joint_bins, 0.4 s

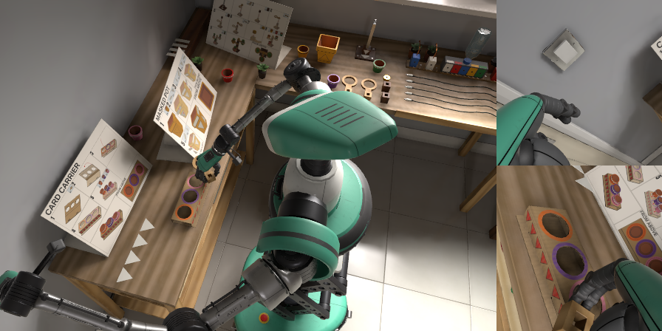R joints 43 69 -79 111 49 -28 15, 394 -210 826, 0 -1 -100, 76 65 -1, 29, tips 15 23 124, 24 67 126, 7 67 125, -10 42 56, -22 42 51. L joints 79 51 -33 66 64 -91 -8, 586 435 1248, 0 0 -100, -99 16 0, 96, tips 15 12 123, 23 -106 124, 6 -106 125, -10 -40 66, -22 -39 59. Torso joints 353. Base. Camera 45 567 2153, 13 -54 -83, -97 -23 0

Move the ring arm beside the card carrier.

153 101 114 104 199 120 32 38 128 128 128 128 128 128 128 128 128 128 128 128 128 128 128 128 128 128 128 128 128 128 255 128 128 128 128 128 128 128 128 128 128 128 128 128 128 128 128 128 128 128
